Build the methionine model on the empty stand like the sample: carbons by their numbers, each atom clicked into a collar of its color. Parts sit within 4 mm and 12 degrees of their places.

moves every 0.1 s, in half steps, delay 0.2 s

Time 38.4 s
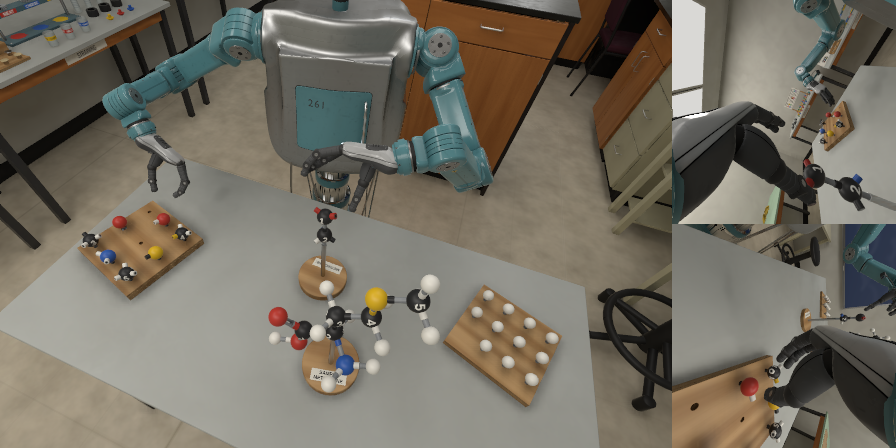C550 R401661412479583448598515485043t515518625i524576626m507576626e390630506 L507615374441576473580550466096t515512623i524395624m506394625e593634413

R495530482
hold
hold
hold
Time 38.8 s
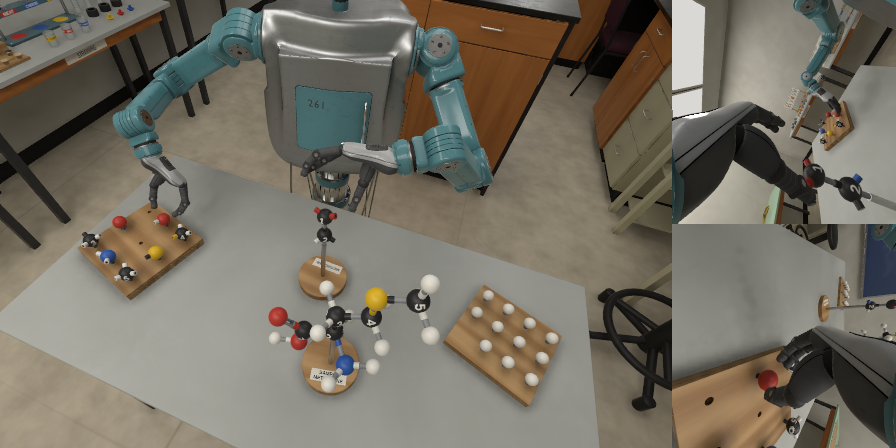C550 R399670407471582451596522482043t515518625i524576626m507576626e390631502 L507615373441576473580550466096t515512623i524395624m506394625e593634413

hold
R496510495
R494520488
R491524484499500502500
R492524487
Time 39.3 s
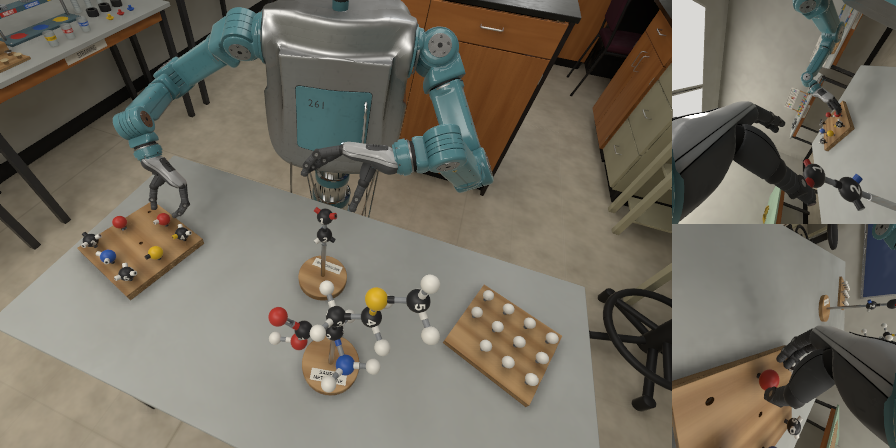C550 R399672406471582450596522482043t515518625i524576626m507576626e390631502 L507615374441576473580550466096t515512623i524395624m506394625e593634413

R496514492
hold
R500500500
hold
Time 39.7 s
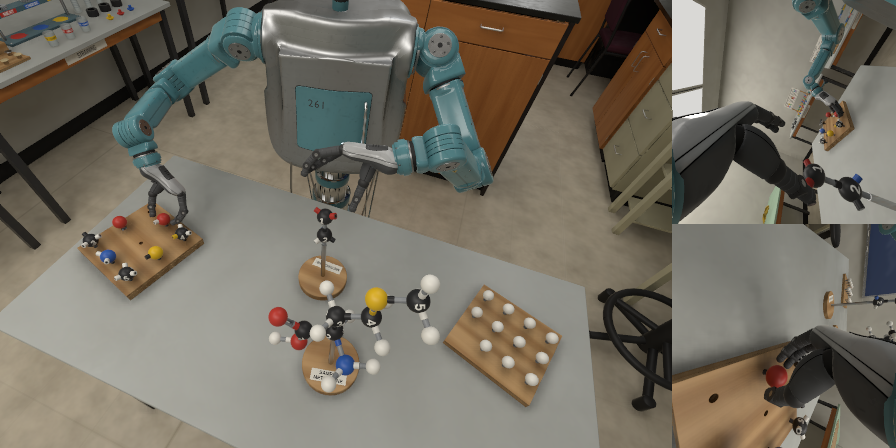C550 R397675404471582450596523482043t515518625i524576626m507576626e390632500 L507615374441576473580550466096t515512623i524395624m506394625e593634413

hold
R498502499t500507500i500494500m500494500
R498504496
R499504497t500507500i500493500m500494500
Rt500505500i500494500m500494500
Rt500504499i500497499m500498499
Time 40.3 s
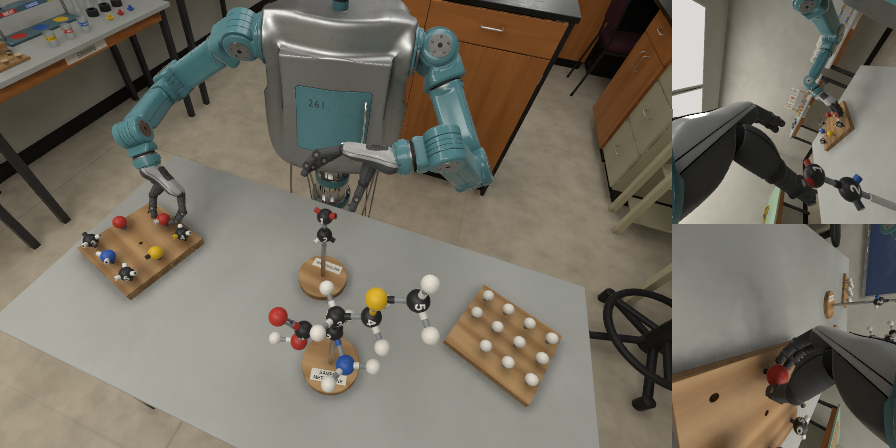C550 R397676404471582450596523482032t515523625i524571626m507571626e390632499 L507615374441576473580550466096t515512623i524395624m506394625e593634413

Rt501508498i499496499m499497499
Rt501509498
Rt501509498i499495499m500496499
hold
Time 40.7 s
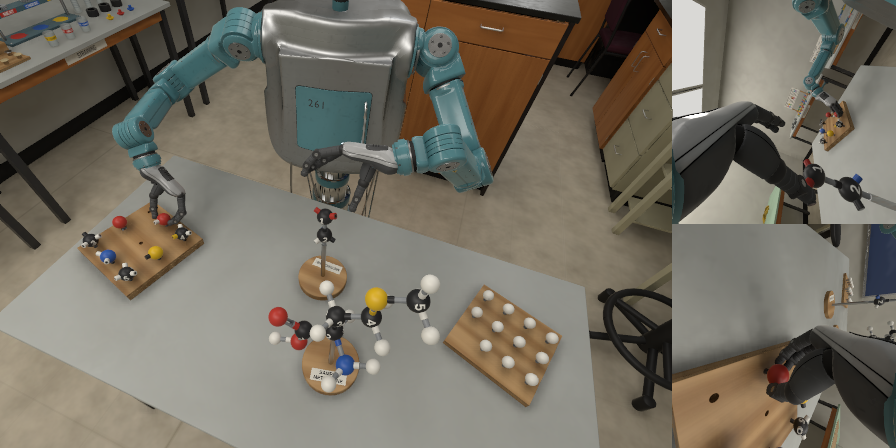C550 R397676404471582450596523482029t515525624i524568626m506569625e390632499 L507615374441576473580550466096t515512623i524395624m506394625e593634413

hold
R500478500 L503496502497498501500
R498460499496502502500 L507494507493496503500
R499464494488506511500 L511490512492496504500
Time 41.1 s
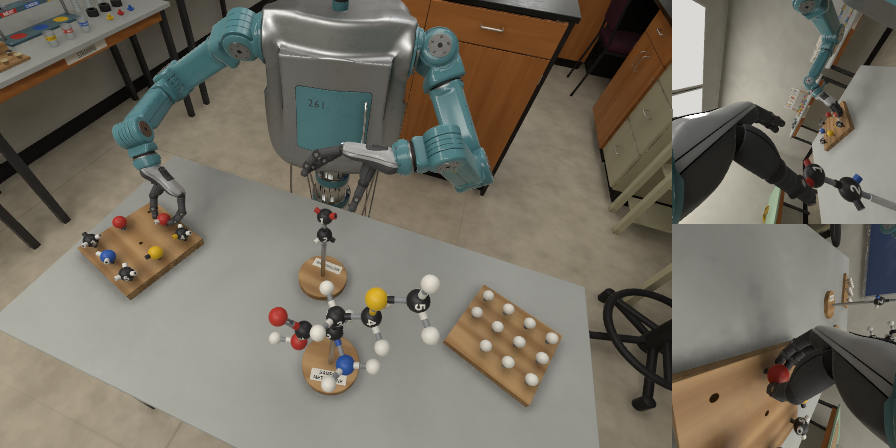C550 R397676404471582450596523482028t515525624i524568626m507569626e390632499 L507615374441576473580550466096t515512623i524395624m506394625e593634413

R502482487479510517500 L514488515492496504500
R504488473466512520500 L516486516493496503500
R503484461458510522500 L516486516493496503500
R508474450451508522500 L514488515493496503500
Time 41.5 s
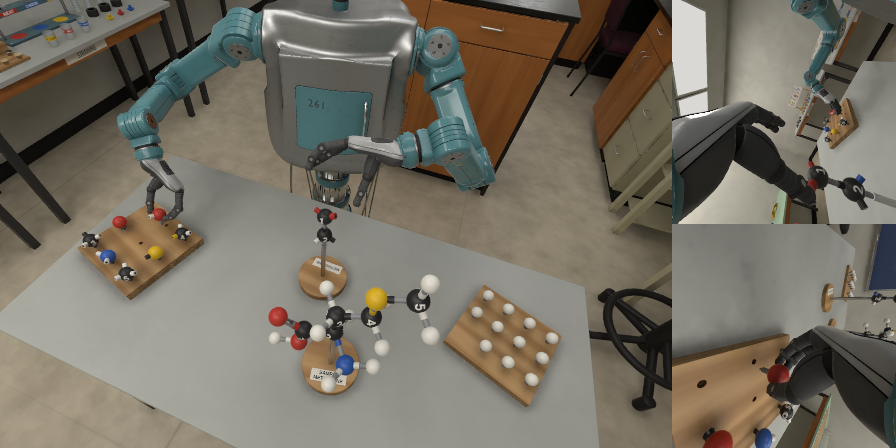C550 R397669401462573443592528474028t515525624i524568626m507569626e390632502 L509612376440573467580550466096t515512623i524395624m506394625e596635415

R513462439446504518500 L512490511493496503500
R522448430444500515500 L509490508493496503500
R527438426443494512500e538542477 L507492507493496503500
R537426426443488509500e520528468
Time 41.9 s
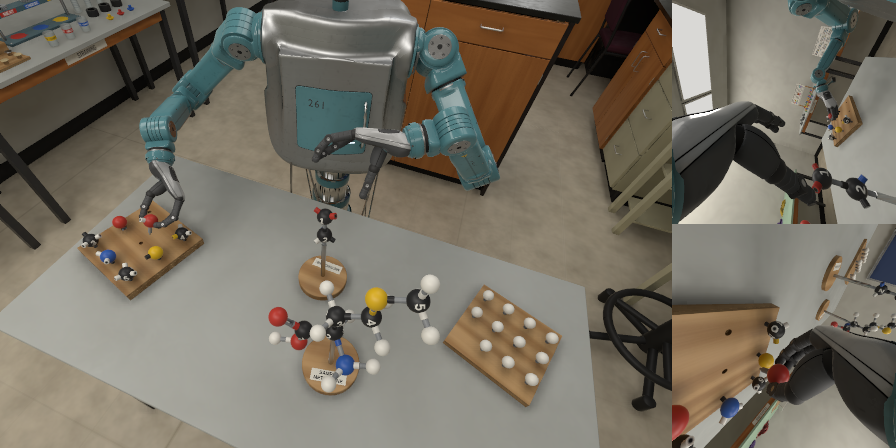C550 R398662389450542424586529459028t515525624i524568626m507569626e399641504 L512610378440570461580550466096t515512623i524395624m506394625e599636418

R545414429444484507500
R554406433448478505500 L500500500
R562402438451474505500
R571400450453468504500
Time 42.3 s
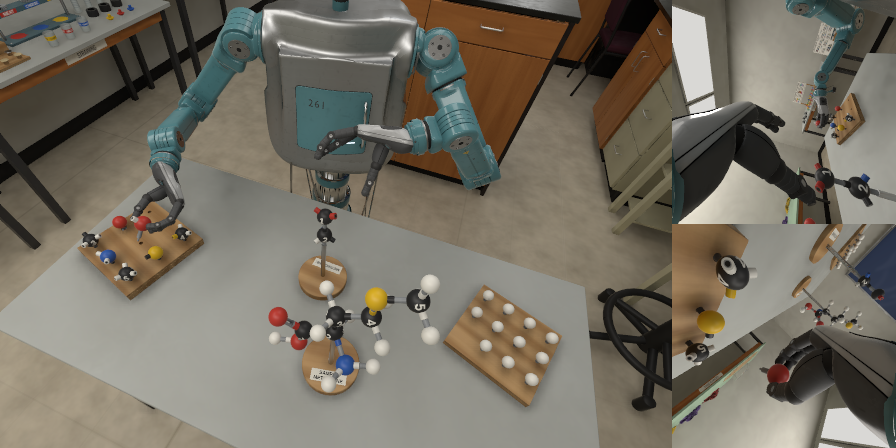C550 R406644373456505411589517457028t515525624i524568626m507569626e403647497 L513609379440569459580550466096t515512623i524395624m506394625e600636419

R582400459456464504500
R585404472462462505500
R590408482467458506500
R596418496470452508500
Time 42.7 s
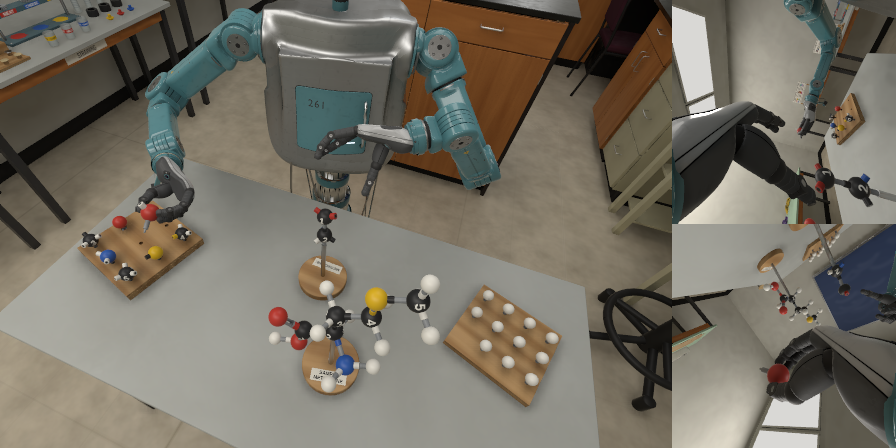C550 R423622363477473406596509474028t515525624i524568626m507569626e388634484 L513609379440569459580550466096t515512623i524395624m506394625e600636419

R601430509473450511500
R603446520478446514500
R601460526483446517500t499508499i500495499
R593482531488446521500
